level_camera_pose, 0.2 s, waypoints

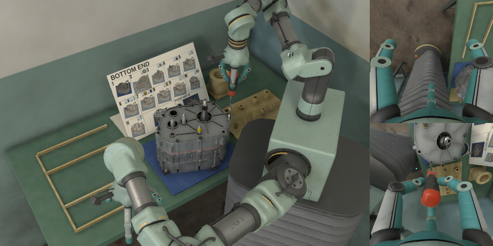R 172 925 1146, 0 100 0, 17 0 99, 27, tips 0 -22 146, 19 11 146, -18 10 146. L -139 983 647, 0 100 1, -85 0 52, 142, tips 0 82 146, 71 -41 147, -71 -41 147. Base. Camera 1295, 0 70 71, 100 0 0
R543731536500600500517500599027t500500500i500500500m500500500 L465746412500600501415500552142t500500500i500500500m500500500 B500500500

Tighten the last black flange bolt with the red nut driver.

R543731536500600500574500567013t500509496i488493495m513493494 Lm501501500 B500500501
